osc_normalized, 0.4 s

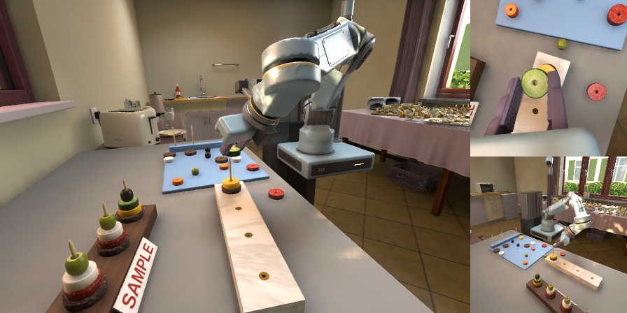R 458 -460 138, -61 -28 -74, -42 91 0, 32. Camera 903 -577 269, -92 22 -32, 24 97 -4

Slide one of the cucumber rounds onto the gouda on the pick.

[-0.056, -0.026, -0.111, 0.000, 0.000, 0.000, 0.27]
